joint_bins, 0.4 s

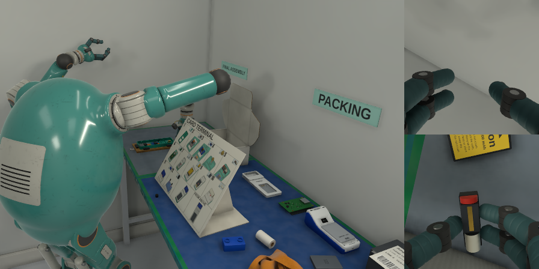R joints 110 68 -106 105 99 -64 -14, 478 -232 71, 0 0 -100, 35 94 0, 14, tips 0 -16 145, 12 14 147, -12 15 146. L joints 48 54 9 129 -154 54 72, 567 279 491, 95 -19 23, -7 61 79, 33, tips 0 26 146, 12 -24 147, -12 -25 147. Torso joints 449. Base. Camera -792 -803 659, 87 34 -35, 37 -93 4

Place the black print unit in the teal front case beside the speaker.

134 109 126 112 137 128 186 1 128 128 128 128 128 128 128 128 128 127 128 128 128 128 128 128 67 128 128 128 128 128 128 128 128 128 128 128 128 128
